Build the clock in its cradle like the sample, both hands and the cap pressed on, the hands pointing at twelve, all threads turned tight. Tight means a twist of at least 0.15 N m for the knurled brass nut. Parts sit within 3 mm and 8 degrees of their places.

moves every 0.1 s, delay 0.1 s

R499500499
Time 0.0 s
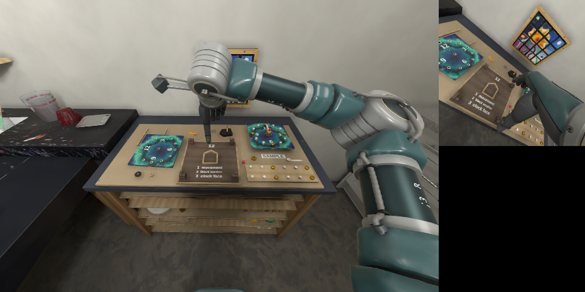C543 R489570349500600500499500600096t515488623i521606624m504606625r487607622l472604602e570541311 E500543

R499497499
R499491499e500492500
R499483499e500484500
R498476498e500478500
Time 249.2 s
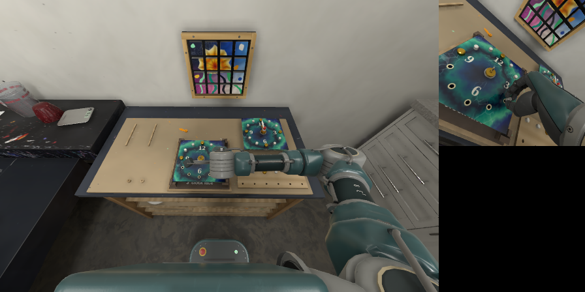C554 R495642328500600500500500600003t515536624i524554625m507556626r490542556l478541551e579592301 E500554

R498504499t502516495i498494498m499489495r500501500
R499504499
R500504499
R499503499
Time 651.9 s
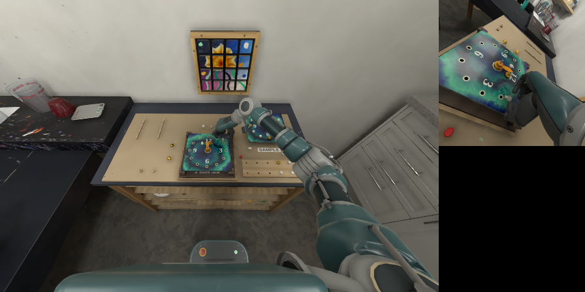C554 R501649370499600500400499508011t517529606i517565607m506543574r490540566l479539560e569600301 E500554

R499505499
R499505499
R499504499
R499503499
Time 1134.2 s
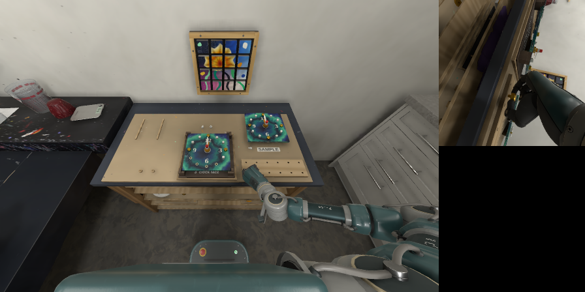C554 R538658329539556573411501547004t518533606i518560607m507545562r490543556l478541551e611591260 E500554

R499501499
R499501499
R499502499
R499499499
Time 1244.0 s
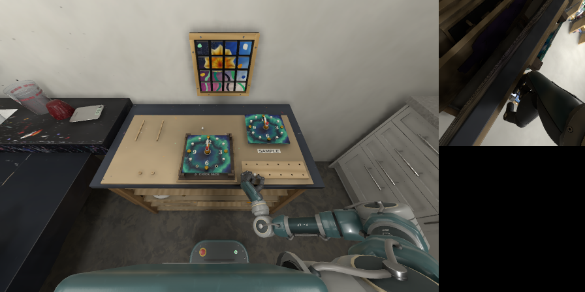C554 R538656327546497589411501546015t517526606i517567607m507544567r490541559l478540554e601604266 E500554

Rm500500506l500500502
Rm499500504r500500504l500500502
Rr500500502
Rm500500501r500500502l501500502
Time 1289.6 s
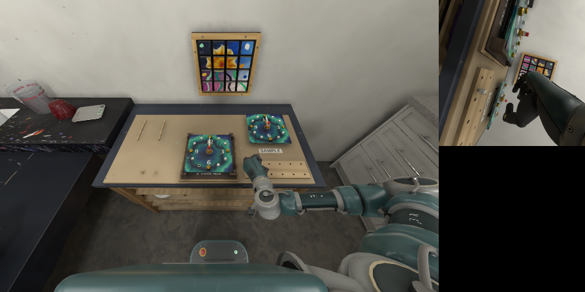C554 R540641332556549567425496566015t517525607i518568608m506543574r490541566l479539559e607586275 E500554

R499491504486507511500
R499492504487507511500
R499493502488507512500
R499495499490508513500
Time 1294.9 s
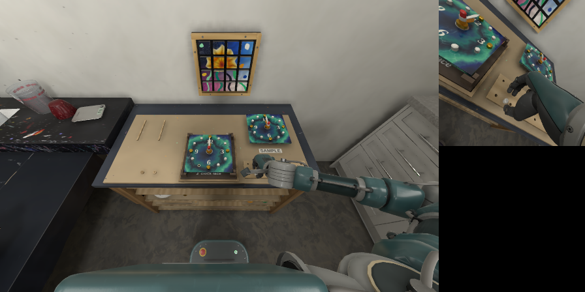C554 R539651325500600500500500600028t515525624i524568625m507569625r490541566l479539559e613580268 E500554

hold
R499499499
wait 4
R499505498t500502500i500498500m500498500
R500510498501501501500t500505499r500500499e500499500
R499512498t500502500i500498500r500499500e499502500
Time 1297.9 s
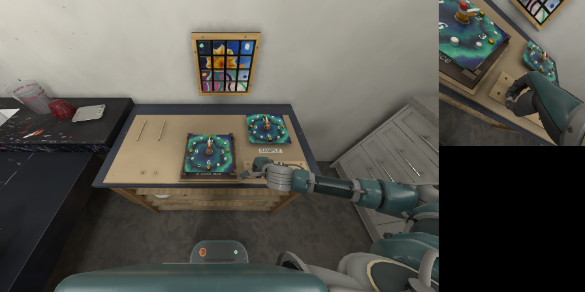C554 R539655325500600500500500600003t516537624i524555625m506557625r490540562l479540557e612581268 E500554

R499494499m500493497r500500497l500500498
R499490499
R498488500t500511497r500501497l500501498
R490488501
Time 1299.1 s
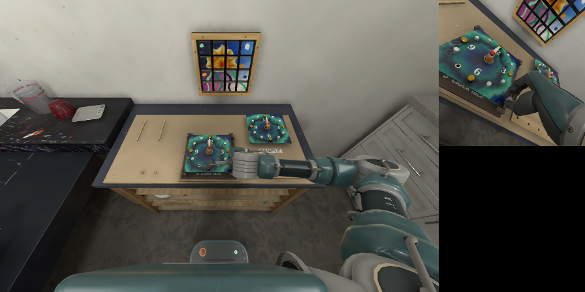C554 R504641329500600500500500600003t516537624i524555625m506557625r490543556l478542551e585592297 E500554

R436498507e440513529
R447504505e449511519
R458509504e461510511
R471511502e473508505
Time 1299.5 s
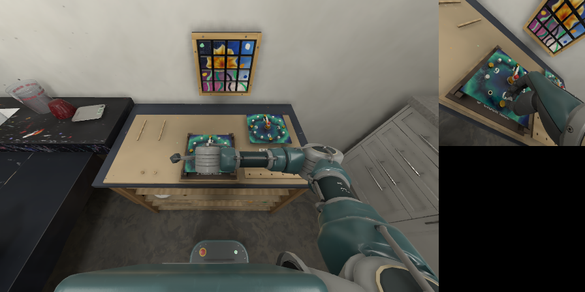C554 R481641332500600500500500600003t516537624i524555625m506557625r490543555l478542551e563597306 E500554

R481509501
R490505500
hold
hold
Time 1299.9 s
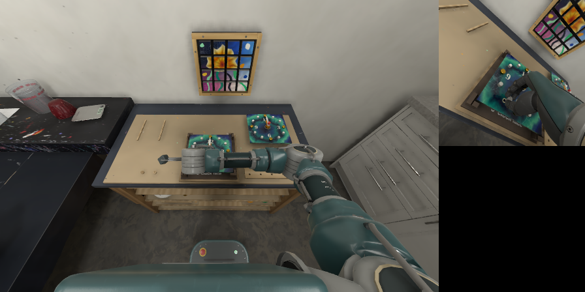C554 R474644333500600500500500600003t516537624i524555625m506557625r490543555l478542551e558598306 E500554

hold
hold
R499502500
R499504500
R499505500
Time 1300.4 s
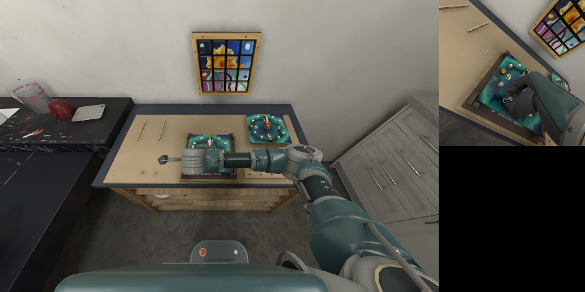C554 R474645333500600500500500600003t516537624i524555625m506557625r490543555l478542551e558599306 E500554

R499504499
R499504499
R499504499
R500504499
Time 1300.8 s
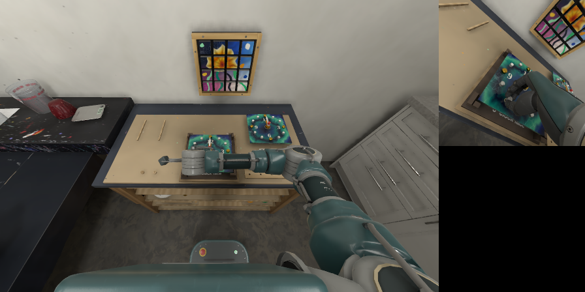C554 R474647333500600500500500600003t516537624i524555625m506557625r490543555l478542551e558600306 E500554

R500503499
R499502499
hold
hold
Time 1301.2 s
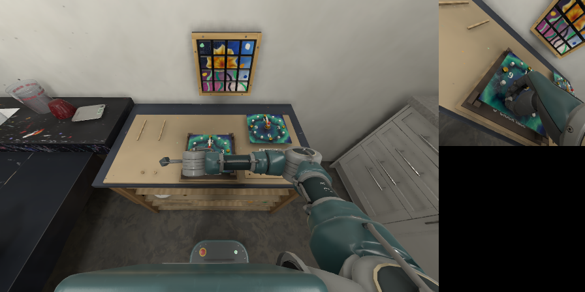C554 R474648333500600500500500600003t516537624i524555625m506557625r490543555l478542551e558600305 E500554

hold
Rt500506498i499497499m500497499
R499500499t500501500i500499500m500499500
R499501499t500499500i500501500m500501500
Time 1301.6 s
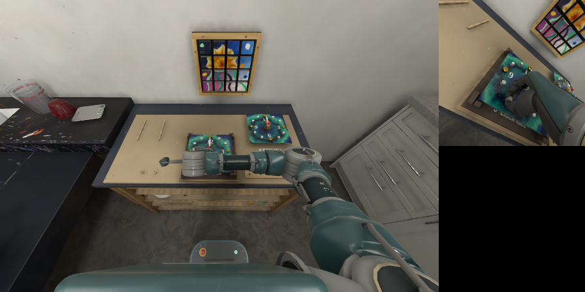C554 R474648333500600500500500600005t516537624i524555625m506557626r490543555l478542551e558600305 E500554

Rt500498500i500502500m500502500
Rt500498500i500503500
Rt500498500i500503500m500503500
Rt500492500i500509500m500509500r500498504l500499501
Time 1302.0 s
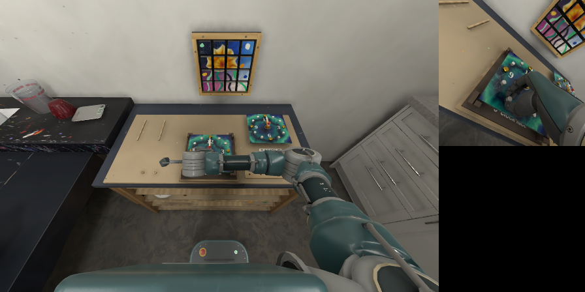C554 R474648333500600500500500600010t515534625i524558625m506560626r490543555l478542551e558600305 E500554

R500499499t500487500i500513500m500513500l501498505
R500496499t500484500i500517500m500516500r500498507l500499504
R499492499t500483500i499517500m500516500l500499503
R499489499t500487500i499513500m500512500r500500504l500500502
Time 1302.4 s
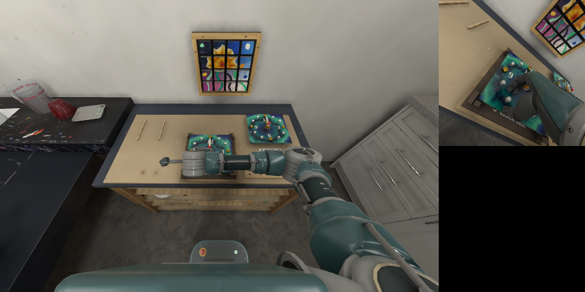C554 R474647333500600500500500600040t515519625i524574626m506575626r490541562l478540555e558600305 E500554

R499487499r500500502
R499483500r500500502l501500502
R500478500r500500502e501489506
R505472500l500500502e506485507
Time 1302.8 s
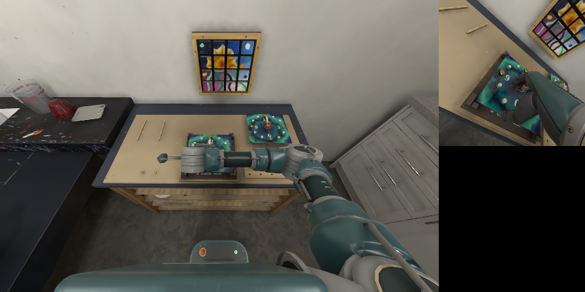C554 R474640333500600500500500600060t515509625i523584626m506584626r490541565l479540558e558597307 E500554

R513468502e513483506
R526468506
R537470508l501499501
R542473509
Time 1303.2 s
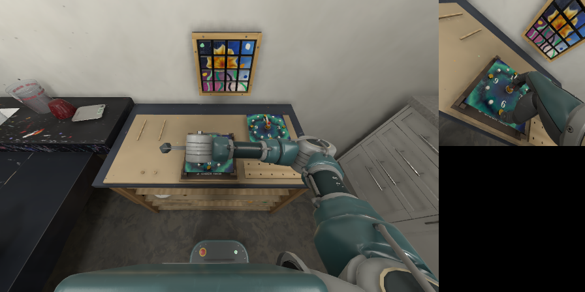C554 R482629335500600500500500600060t515509625i523584626m506584626r490541566l478540559e564592308 E500554

R540476509
R534480508e533482490
R527484506
R519488504
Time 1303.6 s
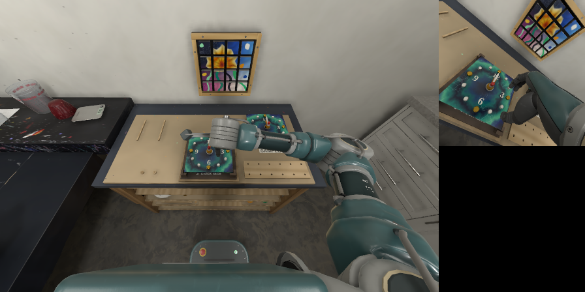C554 R497620339500600500500500600060t515509625i523584626m506584626r490541566l479539560e578585304 E500554

R513491502
R506495501
hold
R499500499
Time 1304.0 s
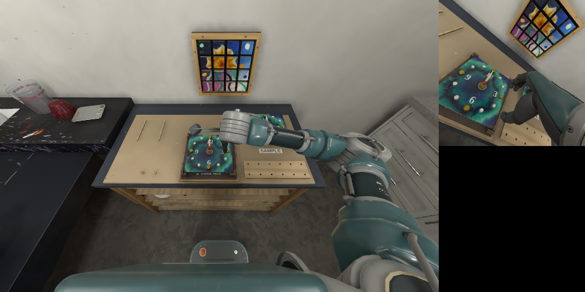C554 R502617340500600500500500600060t515509625i523584626m506584626r490541566l479539560e584582302 E500554

hold
hold
hold
hold
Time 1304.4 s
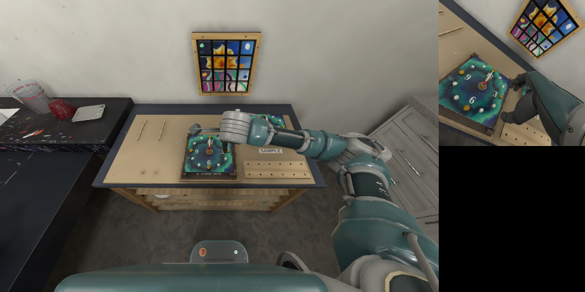C554 R502617340500600500500500600060t515509625i523584626m506584626r490541566l479539560e584582302 E500554

hold
hold
hold
hold
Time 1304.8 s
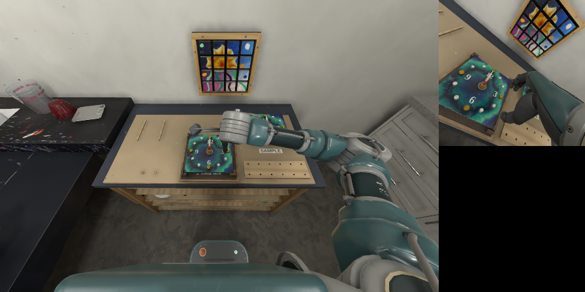C554 R502617340500600500500500600060t515509625i523584626m506584626r490541566l479539560e584582302 E500554

done
